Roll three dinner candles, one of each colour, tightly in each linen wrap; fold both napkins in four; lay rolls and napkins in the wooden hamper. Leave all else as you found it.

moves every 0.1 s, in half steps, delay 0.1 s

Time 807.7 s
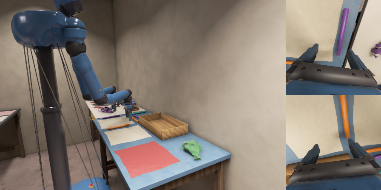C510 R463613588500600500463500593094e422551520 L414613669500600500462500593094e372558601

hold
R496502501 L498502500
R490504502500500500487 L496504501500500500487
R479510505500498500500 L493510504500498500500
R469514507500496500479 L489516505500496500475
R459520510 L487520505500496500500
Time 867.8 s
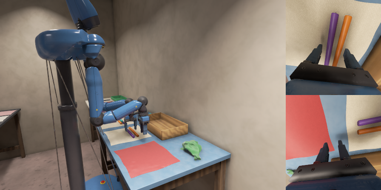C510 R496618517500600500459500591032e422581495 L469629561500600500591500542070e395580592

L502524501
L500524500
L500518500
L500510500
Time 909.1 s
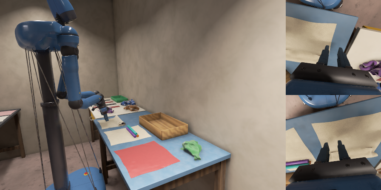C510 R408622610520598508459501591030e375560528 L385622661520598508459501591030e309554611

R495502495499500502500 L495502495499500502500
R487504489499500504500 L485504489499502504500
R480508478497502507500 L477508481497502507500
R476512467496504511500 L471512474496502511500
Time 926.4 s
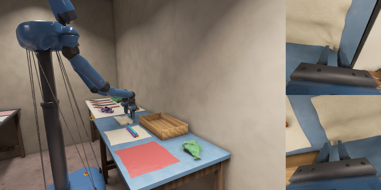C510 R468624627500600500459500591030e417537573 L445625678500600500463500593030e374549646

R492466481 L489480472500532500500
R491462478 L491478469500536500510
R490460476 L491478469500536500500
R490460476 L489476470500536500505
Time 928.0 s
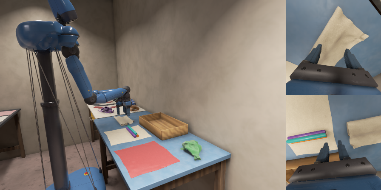C510 R459607592500600500459500591030e396556545 L437619651500600500566500575074e359556634

R491498445 L490506467500538500500
R489498445 L491506469500536500505
R490498449 L492504473500532500500
R492496457 L493504477498528500500
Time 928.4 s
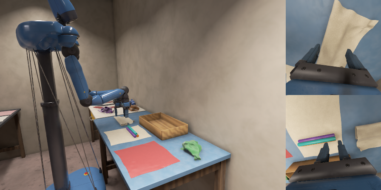C510 R457606581500600500458500591030e391558538 L435620645500600501583500556084e356557632

R495498470 L494504483498520500500
R496500482 L498502490500512500500
L499500496
hold
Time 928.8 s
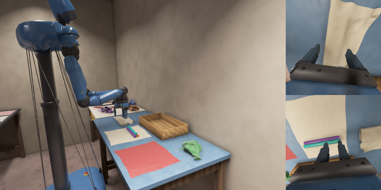C510 R456606574500600500458500591030e387559535 L434621641500600500591500542084e355557631

hold
R500498500
L500500500
L500506500
L500512500
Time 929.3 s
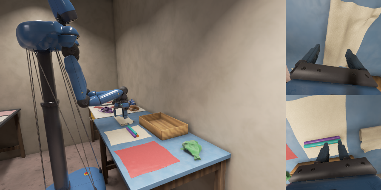C510 R456606574500600500458500591030e387559535 L434621641500600500591500542084e355557631

L500520500
R500500500 L500530500
L500534500
L500534500500502498500
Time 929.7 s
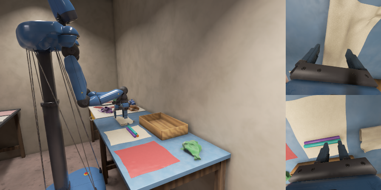C510 R456606574500600500459500591030e387559535 L434627641500600500591500542084e355557631

L500534500
L500532500
L500524500
L500514500
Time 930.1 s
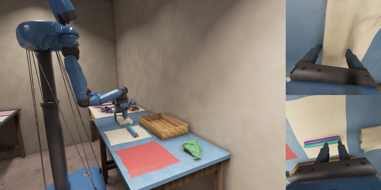C510 R456606574500600500459500591030e387559535 L434634641500600500591500541084e357557631

L500506500
hold
hold
L500500500500498500497
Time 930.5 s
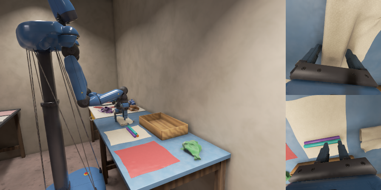C510 R456606574500600500459500591030e387559535 L434635641500600500591500541084e357557632

hold
L500498500500500500500
hold
L500500500500500500496
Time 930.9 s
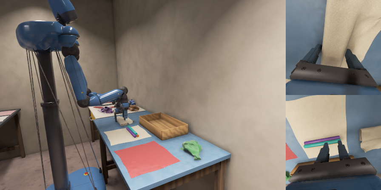C510 R456606574500600500459500591030e387559535 L434635641500600500591500542081e357557632

hold
hold
L500498500500500500497
hold
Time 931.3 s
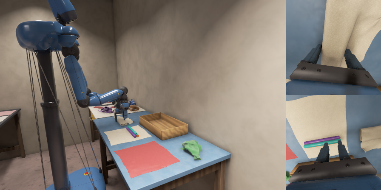C510 R456606574500600500459500591030e387559535 L434635641500600500591500542075e357557632

L500500498500500500497
hold
L498500500500500500497
hold
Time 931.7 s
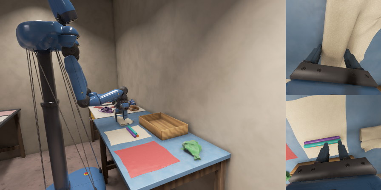C510 R456606574500600500459500591030e387559535 L434635641500600500591500542069e357557631

L500498500500500500497
hold
L500500500
L500500500500500500497
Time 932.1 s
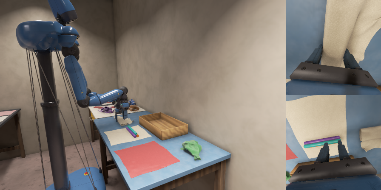C510 R456606574500600500459500591030e387559535 L434635641500600500591500542066e357557632

hold
L500500500500500500497
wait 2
L500494500
L500486500
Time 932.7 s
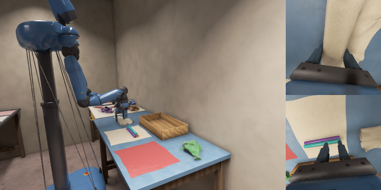C510 R456606574500600500459500591030e387559535 L434635641500600500591500542065e357557632

L500476500
L500468500
L500460500
L500458500
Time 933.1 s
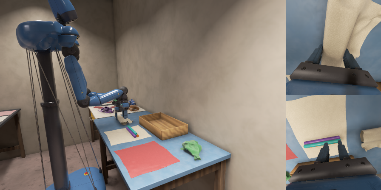C510 R456606574500600500459500591030e387559535 L434630641500600500591500542065e356557631

L500458502
L502458501
L502460501
L502464501
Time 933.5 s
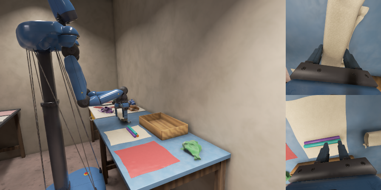C510 R456606574500600500459500591030e387559535 L435620641501600500591500542065e355557631

L502474500
L502482500
L500490500
hold
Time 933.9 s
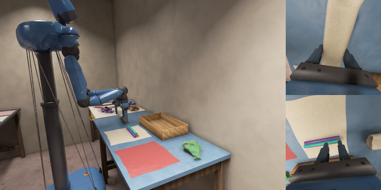C510 R456606574500600500459500591030e387559535 L435615641500600500591500542065e356557631

hold
hold
hold
hold
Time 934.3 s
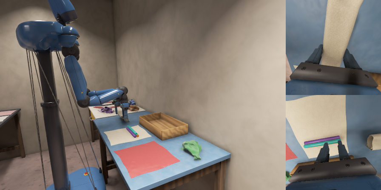C510 R456606574500600500459500591030e387559535 L435615641500600500591500542065e356557631

hold
hold
L504500501
L509502502
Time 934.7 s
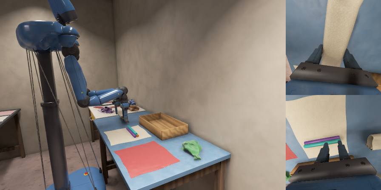C510 R456606574500600500459500591030e387559535 L435616641500600500591500542065e356557631

L514506507
L521510510
L527514512
L530516514
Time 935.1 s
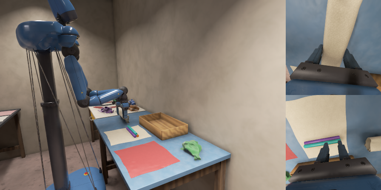C510 R456606574500600500459500591030e387559535 L439618643500600500591500542065e359556632

L530516514
L529518512
L529520512
L527520512
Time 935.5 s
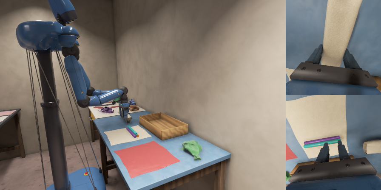C510 R456606574500600500459500591030e387559535 L446622646500600500591500542065e366554634

L526522513
L526522513
L527522512
L527522512
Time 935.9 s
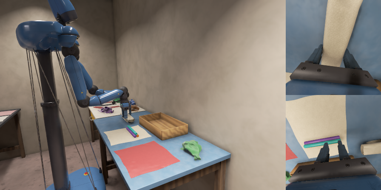C510 R456606574500600500459500591030e387559535 L452628649500600500591500542065e374551635

L527522512
L527520512
L526516513
L521512510
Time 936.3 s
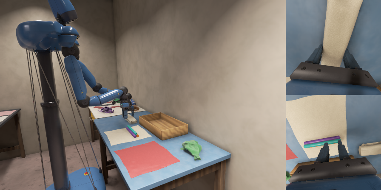C510 R456606574500600500459500591030e387559535 L458633651500600500591500542065e383545638

L516508507
L509504504
hold
hold
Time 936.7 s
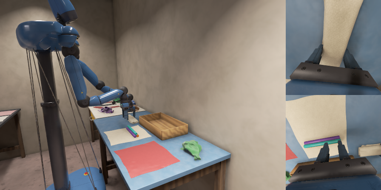C510 R456606574500600500459500591030e387559535 L461635653500600500591500542065e390541639

L500500500
hold
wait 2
L500500500500500500513
hold
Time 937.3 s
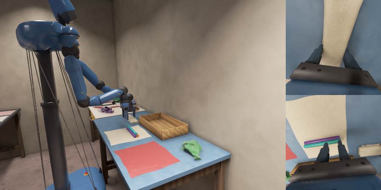C510 R456606574500600500459500591030e387559535 L461635653500600500591500542065e390540639

hold
hold
hold
hold
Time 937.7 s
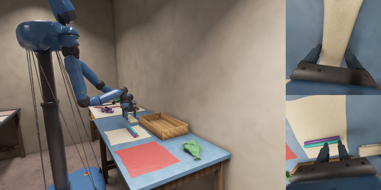C510 R456606574500600500459500591030e387559535 L461635653500600500591500542078e391540639

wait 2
R501500504 L500490500
R504500507 L500478500
R507498511 L498466500500496500500
R506498515 L494456499500492500497
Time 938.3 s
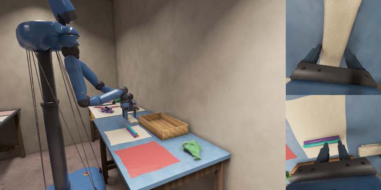C510 R456606575500600500459500591030e388558536 L461633653500600500591500542078e389541639

R506500519 L489454498500484500500
R506500519 L485458497500476500500
R504498518 L481466496498468500500
R504498516 L480472494498464500497
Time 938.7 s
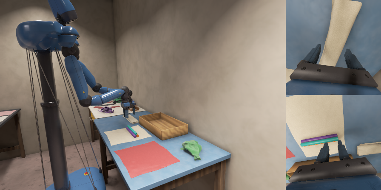C510 R458606579500600500458500591030e390558538 L459623652501600500585499552075e382546638

R504500516 L480476494500462502500
R504500516 L478476495500462502497
R504500516 L478476495500464500500
R504498516 L478476495500464500497
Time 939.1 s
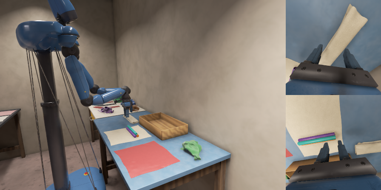C510 R459606582500600500459500591030e392557540 L455617651500600500567500574069e376550637

R504498516 L479476497500462500500
R504500516 L479476497499462502497
R504500516 L478476495499464502500
R506500515 L480476494500464500497
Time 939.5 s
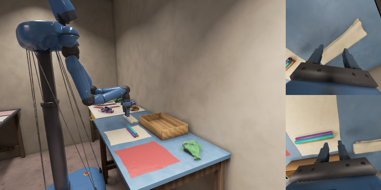C510 R460606586500600500459500591030e394557541 L450612650500600500543500590063e371552636

R503500514 L483478496500468500500
R503498512 L485482497500472500497
R502498508 L489488498500480500500
R501500504 L491492498500488502497
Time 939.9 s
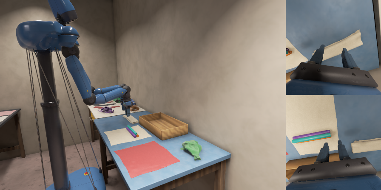C510 R461606589500600500459500591030e396556543 L446607649501600500519500598057e367554635

R500500502
L500498500500500500497
L500500500
L500500500500500500497
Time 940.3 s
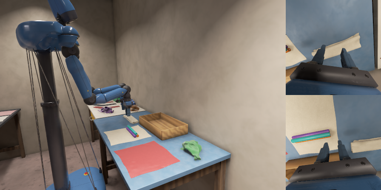C510 R461606589500600500459500591030e396556543 L445606649500600500514500599051e367554635

hold
L500498500500500500497 B500494500
B502482500
B504469501
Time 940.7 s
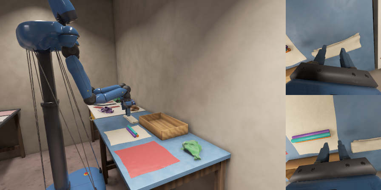C510 R461606589500600500459500591030e396556543 L445606649500600500514500599045e367554634

B505459501
L506500488 B506450500
B508444500
B508441501
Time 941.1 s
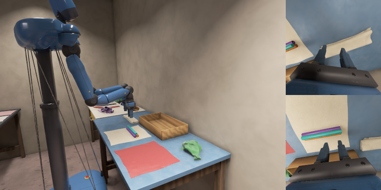C510 R469606574500600500458500591030e405556528 L453606634500600500514500599045e375554619

B508442501
B507445501
B506452501
B505460501
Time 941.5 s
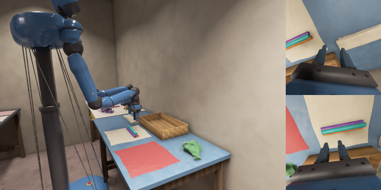C510 R482606552500600500458500591030e418556506 L466606611500600500514500599045e388554597

B504470500
B503481500
hold
hold
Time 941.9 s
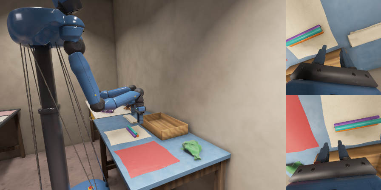C510 R490606539500600500458499591030e425556493 L473606598500600501514499599045e395554584

hold
hold
hold
hold
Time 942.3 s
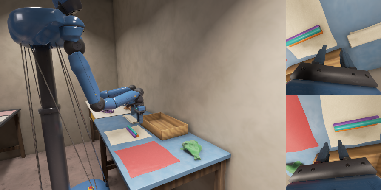C510 R489606541500600500458500591030e425556494 L472606600500600500514500599045e395554585

hold
hold
hold
R501502504 L500504502500496500500
